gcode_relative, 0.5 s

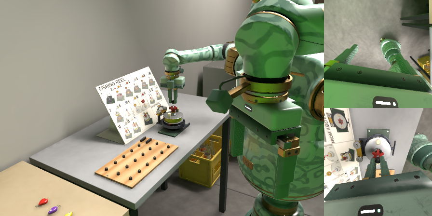R 219 -560 159, 0 0 -100, -82 58 0, 14. L 390 372 401, 0 0 -100, 0 -100 0, 110. Base. Camera 639 707 670, -25 -89 -38, -96 29 -4

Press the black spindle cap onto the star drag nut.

T1 G91 G1 X0.9 Y0.8 Z-11.2 A-0.2 B0.0 C0.0 S0.2
